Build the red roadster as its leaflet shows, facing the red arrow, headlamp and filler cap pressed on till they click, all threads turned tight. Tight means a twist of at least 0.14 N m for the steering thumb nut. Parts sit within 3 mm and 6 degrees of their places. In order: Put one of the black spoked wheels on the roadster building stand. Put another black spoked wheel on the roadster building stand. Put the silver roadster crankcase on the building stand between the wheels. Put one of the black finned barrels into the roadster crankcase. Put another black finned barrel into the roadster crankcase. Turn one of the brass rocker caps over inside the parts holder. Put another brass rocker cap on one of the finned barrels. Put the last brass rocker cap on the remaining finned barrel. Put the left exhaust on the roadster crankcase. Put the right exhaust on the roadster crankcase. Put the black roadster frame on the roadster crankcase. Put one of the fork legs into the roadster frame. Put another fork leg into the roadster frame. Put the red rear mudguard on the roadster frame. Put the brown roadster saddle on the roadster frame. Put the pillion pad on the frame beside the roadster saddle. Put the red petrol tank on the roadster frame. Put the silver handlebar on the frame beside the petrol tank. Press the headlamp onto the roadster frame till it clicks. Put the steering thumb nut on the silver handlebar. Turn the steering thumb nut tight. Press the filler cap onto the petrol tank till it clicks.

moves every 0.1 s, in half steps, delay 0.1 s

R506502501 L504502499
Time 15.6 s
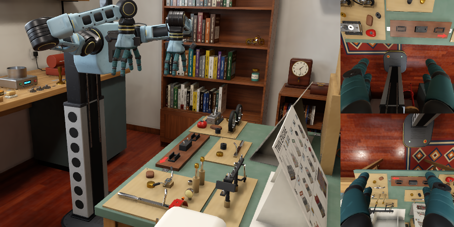C517 R463554570500600499539501592112t519434631i519566631m481566631r481434631e398522546 L510564624501600500461500408112t519566631i519434631m481434631r481566631e524525697

R505502504 L504502499
R508504509504494499500
R512510521513484498500
R517516535523474494500
R522520553535462491500
R528520568546452483500
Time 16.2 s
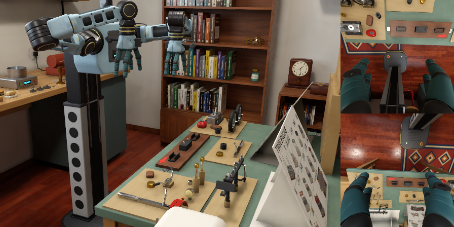C517 R465556573501600507531493595112t519434631i519566631m481566631r481434631e398523546 L510563624501600500461500408112t519566631i519434631m481434631r481566631e524525697

R533518584556442476500
R538510598565438465500
R544498606574436452500
R550482609579440438500
R559464600582448422500
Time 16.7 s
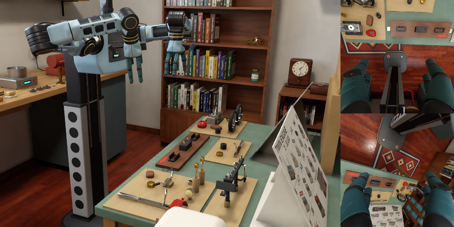C517 R471558591510588547488454588112t519434631i519566631m481566631r481434631e398526545 L510564624501600500461500408112t519566631i519434631m481434631r481566631e524525697

R571446585581462410500
R583432557578482398500
R595424522569506392500e446556517 Le499494506
R606430478556534391500e439552520
R613446427538560396500e435546525
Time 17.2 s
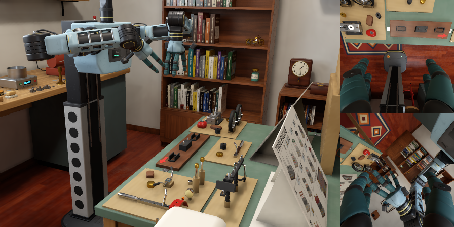C517 R485545606538537585437443553112t519434631i519566631m481566631r481434631e394533546 L510564624501600500461500408112t519566631i519434631m481434631r481566631e524525697

R613476378518586410500e428540530
R603516336498606431500e426534534
R593552310487620463500e434524531
R576580311492622503500e449518525
R556600342507610539500e468512517
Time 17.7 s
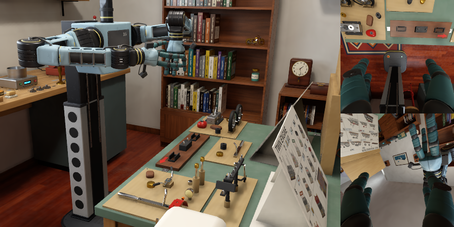C517 R507541580588498547454470584112t519434631i519566631m481566631r481434631e387538549 L510563624501600500461500408112t519566631i519434631m481434631r481566631e524525697

R533606397523590562500e482512510
R513610455532564578500e497510502
R488616489528546590500e506504498
R458626485514534602500
R432626469498524610500
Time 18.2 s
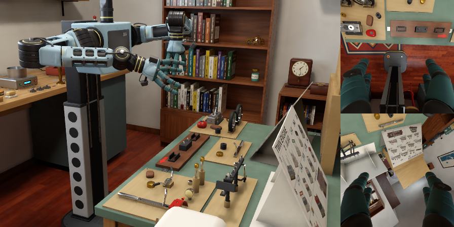C517 R511562561593536500518454587112t519434631i519566631m481566631r481434631e387539548 L511564624501600500461500408112t519566631i519434631m481434631r481566631e524525697

R411616459491514611500
R398596468491504606500
R394574483494496601500
R397552498499490593500
R404532508503486583500
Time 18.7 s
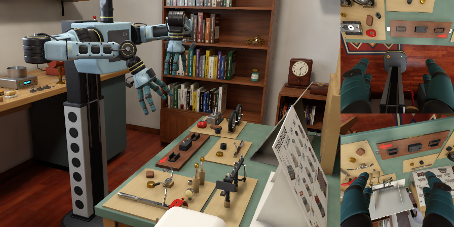C517 R491583555548587491548482586112t519434631i519566631m481566631r481434631e393535546 L510564624501600500461500408112t519566631i519434631m481434631r481566631e524525697

R414518513507484570500
R427508514509484559500
R441502514508484548500e497502499
R457500512506488537500e494504502
R474498508504490524500e489506502
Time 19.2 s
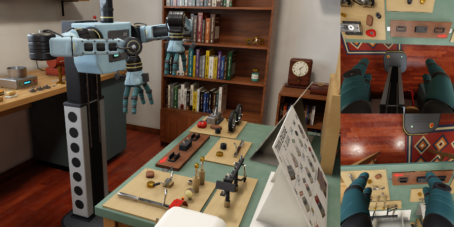C517 R474586558508600499542498591112t519434631i519566631m481566631r481434631e398532545 L510564624501600500461500408112t519566631i519434631m481434631r481566631e524525697

Re483508504
R498500501502498506500
hold
hold
hold
hold
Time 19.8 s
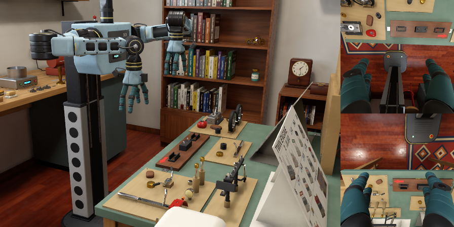C517 R471585559500600500539500592112t519434631i519566631m481566631r481434631e399532544 L510563624501600500461500408112t519566631i519434631m481434631r481566631e524525697

hold
R508504502
R508506502e482508502
Re482508502
Re478510503
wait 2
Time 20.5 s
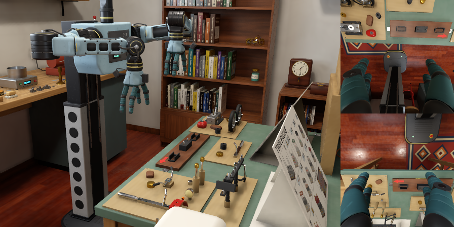C517 R472586559500600500539500592112t519434631i519566631m481566631r481434631e400532544 L510563624501600500461500408112t519566631i519434631m481434631r481566631e524525697

hold
hold
B503497500
B510491499
B519482499
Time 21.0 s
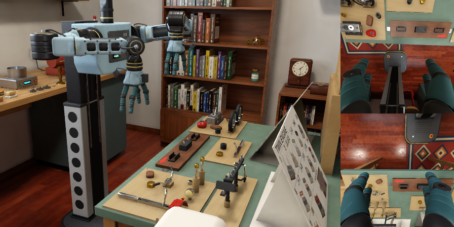C517 R472586558500600500539500592112t519434631i519566631m481566631r481434631e400532544 L511563624501600500461500408112t519566631i519434631m481434631r481566631e524525697

B529473498
B537465498
B543460497
B547456497
B549454496
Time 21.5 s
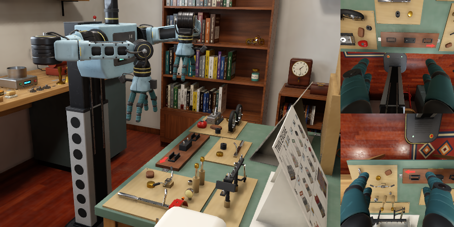C517 R481587534500600501540499592112t519434631i519566631m481566631r481434631e408532525 L521564599500600501460501408112t519566631i519434631m481434631r481566631e532525677

B548455497
B544459497
B538464497
B531471498
B523479499
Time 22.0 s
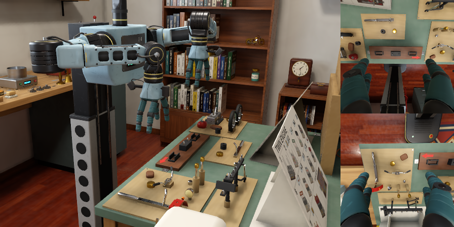C517 R492586507500600500541500591112t519434631i519566631m481566631r481434631e418532496 L532564571501600500459500409112t519566631i519434631m481434631r481566631e546525649

B513488499
hold
hold
hold
hold
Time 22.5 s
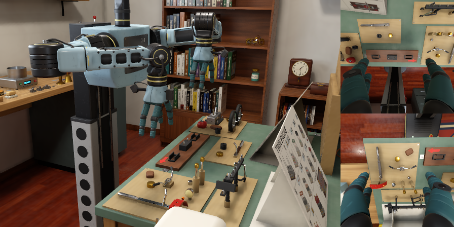C517 R494586501500600500541500591112t519434631i519566631m481566631r481434631e421532488 L534563565501600500459500409112t519566631i519434631m481434631r481566631e550525642

hold
hold
hold
hold
hold
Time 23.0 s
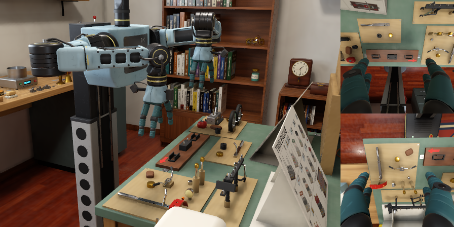C517 R494586500500600500541499591112t519434631i519566631m481566631r481434631e421532488 L534564565501600500459501409112t519566631i519434631m481434631r481566631e550525642

L502502506
hold
hold
hold
R505500511t500512500i500488500m500488500r500512500 L508500512500496500500t500488500i500512500m500512500r500488500
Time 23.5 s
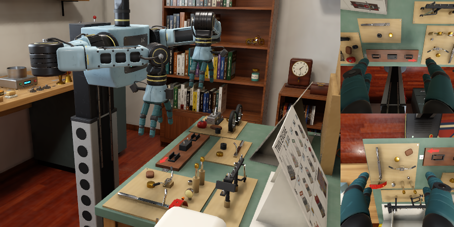C517 R494586501500600500541500591112t519434631i519566631m481566631r481434631e421532488 L534563565501600500459500409112t519566631i519434631m481434631r481566631e550525642

R509500523 L513498523500488500500
R515514546t500511500i500489500m500489500r500511500 L528510544500476500500t500489500i500511500m500511500r500489500
R521534563t500510499i500490499m500490499r500510499 L543528565500462500500t500489499i500510499m500510499r500490499
R523554569t500511500i500489500m500489500r500511500 L561548592500446500500t500489500i500511500m500511500r500489500
R524564563t500511500i500489500m500489500r500511500 L574560611499434503500t500489500i500511500m500511500r500489500
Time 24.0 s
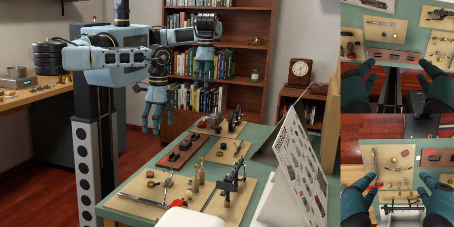C517 R495588507500600500541500591085t519450631i519551631m481551631r481449631e424531488 L538565572501600500472500404085t519550631i519449631m481449631r481551631e552525647

R517564546t500512500i500488500m500488500r500512500 L583568625499426503500t500488500i500512500m500512500r500488500
R511558526t500512500i500489500m500489500r500511500 L586572632501422502500t500488500i500511500m500511500r500489500
R505540511500500500500t500512500i500489500m500489500r500511500 L586574635501420502500t500488500i500511500m500511500r500488500
R503524505t500512500i500488500m500488500r500512500 L586574635503420501500t500488500i500512500m500512500r500488500
Rt500505500i500488500m500488500r500512500 L587576637503420501500t500488500i500512500m500512500r500488500
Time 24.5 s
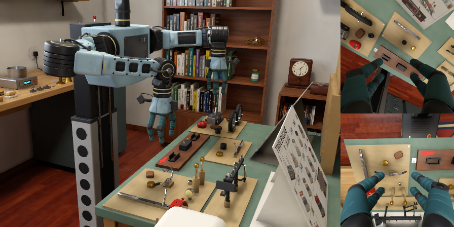C517 R498599514500600500541500591051t519468631i519535631m481535631r481465631e431532487 L554578596500600499522499403051t519532631i519465631m481465631r481535631e554532672

Rt500505500i500495500m500495500r500505500 L587576637503420501500t500495500i500512500m500512500r500488500
Rt500504500i500494500m500494500r500506500 L589576636500420500500t500495500i500506500m500506500r500494500
Rt500503499i500497499m500497499r500503499 L587574637500420500500i500506500m500506500r500494500
Rt500502499i500496499m500496499r500504499 L585572631502422499500t500497499i500503499m500503499r500498499
Rt500501500i500498500m500498500r500502500 L577568622502428499500t500499500i500501500m500501500r500499500
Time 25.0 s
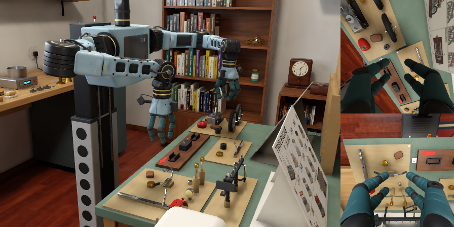C517 R498600515500600500541500591034t519476631i519526631m481526631r481474631e431532487 L570592622500600499570500429029t519522631i519477631m481477631r481523631e546538695

L565558601502440499500i500501500m500501500r500499500
L551550577502454499500i500501500m500501500
L534544549502470499500
L522542529
L511532512
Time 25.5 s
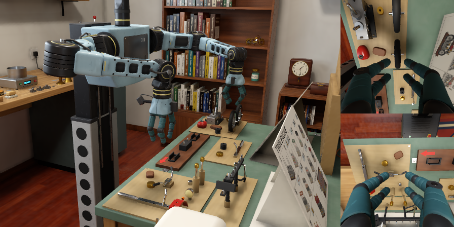C517 R498600515500600500541500591032t519476631i519524631m481524631r481476631e431532487 L581602639500600500591500457026t519521631i519479631m481479631r481522631e540540704

L506520505500498500500e505494494
Le505494494
hold
hold
hold
hold
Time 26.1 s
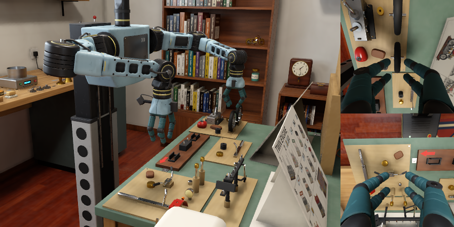C517 R498600514500600500541500591032t519476631i519524631m481524631r481476631e431532487 L581605640500600500591500459026t519521631i519479631m481479631r481521631e540540705

hold
L506506501
hold
L506508501
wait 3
L503518501
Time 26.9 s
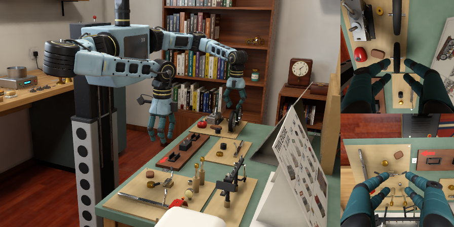C517 R498600514500600500541500591032t519476631i519524631m481524631r481476631e431532487 L582605640500600500591500459026t519521631i519479631m481479631r481521631e540541704

L502534499498500501500
L502548499
L502552499
L503546501
L501538502
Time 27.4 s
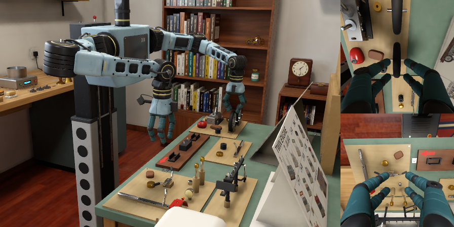C517 R498600514500600500541500591032t519476631i519524631m481524631r481476631e431532487 L582612640500600500591500459026t519521631i519479631m481479631r481521631e540542704

hold
hold
hold
hold
Lt500495500i500505500m500505500r500495500
L503506501
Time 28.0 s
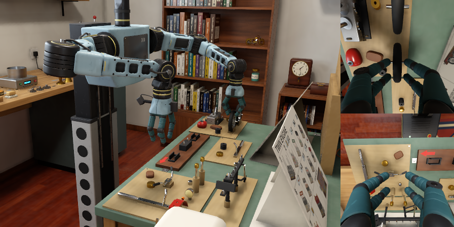C517 R498600514500600500541500591032t519476631i519524631m481524631r481476631e431532487 L581615640500600499591500459026t519521631i519479631m481479631r481521631e540544703

Lt500495500i500505500m500505500r500495500
Lt500495500i500505500m500505500r500495500
Lt500495500i500505500m500505500r500495500
Lt500499500i500501500m500501500r500499500
Lt500489495i500517493m500516493r500483493
Lt500479489i500532482m500531482r500469482
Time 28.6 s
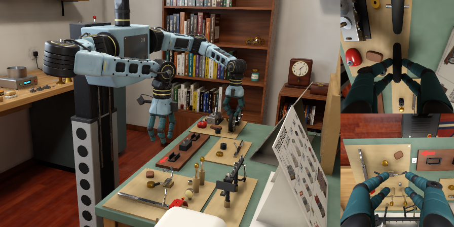C517 R498600514500600500541500591032t519476631i519524631m481524631r481476631e431532487 L581615640500600499591500459015t519515632i519484632m481484632r481516632e540544703

Lt500472483i500541471m500540471r500460471
Lm500539472r500461472
L504500502t500474485r500462473
L504486502
L504472499
L501460497
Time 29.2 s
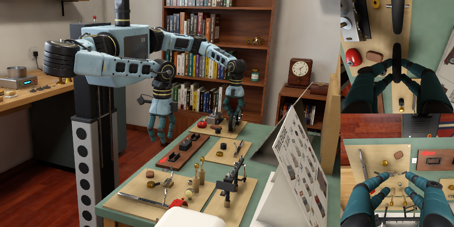C517 R498600514500600500541500591032t519476631i519524631m481524631r481476631e431532487 L581615640500600499591500459011t519513630i519486631m481486631r481513630e540544703

L495458489
L477468467501500502500
L460480442503500505500
L438490414503500508500
L424494397503500508500e541502433
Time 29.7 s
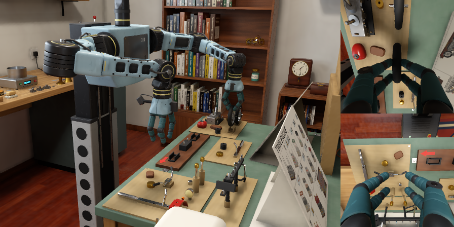C517 R498600515500600500541500591032t519476631i519524631m481524631r481476631e431532487 L579608636500600500591500459011t519513630i519486631m481486631r481513630e541542703

L415496386503500508500
L412496383503500508500
L412496383503500508500
L409496383501500509500
L409498383501500509500
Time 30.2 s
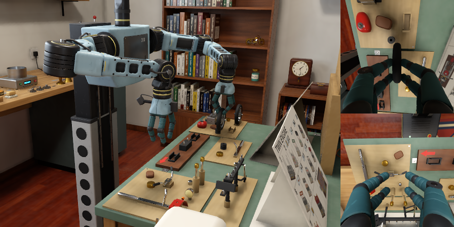C517 R498600514500600500541500591032t519476631i519524631m481524631r481476631e431532487 L564606617495600502591505459011t519513630i519486631m481486631r481513630e548543689

L409498383501500509500
L411496382501500509500
L411496382501500509500e509506355
L411494382503500508500
L411496382503500508500
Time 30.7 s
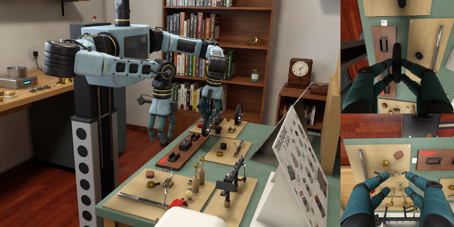C517 R498600514500600500541500591032t519476631i519524631m481524631r481476631e431532487 L544605591490599505591511460011t519513630i519486631m481486631r481513630e553546667

L409496383503500508500
L409496383501500509500
L411496384501500509500
L415496386500500507500
L424498400500500507500
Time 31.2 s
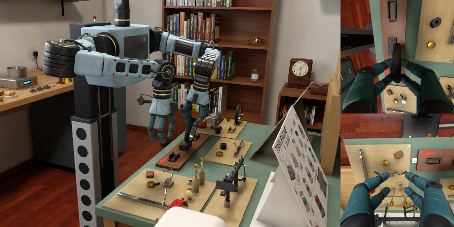C517 R498600514500600500541500591032t519476631i519524631m481524631r481476631e431532487 L526604567484598508590518460011t519513630i519486631m481486631r481513630e550547641

L439502418t500475486i500540471
L458514446
L480526470
L493526490498500501500
hold
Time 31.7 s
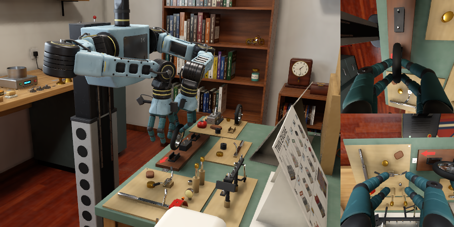C517 R498600514500600500541500591032t519476631i519524631m481524631r481476631e431532487 L514605551481598509589521460011t519513630i519486631m481486631r481513630e541548625

hold
hold
hold
L504508502499500503500
L505514504
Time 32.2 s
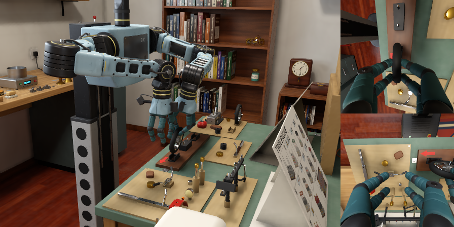C517 R498600514500600500541500591032t519476631i519524631m481524631r481476631e431532487 L514607551481598508589521460011t519513630i519486631m481486631r481513630e541549624

L505516504501500504500
L505512504
L507508503
L507506500
L507506500
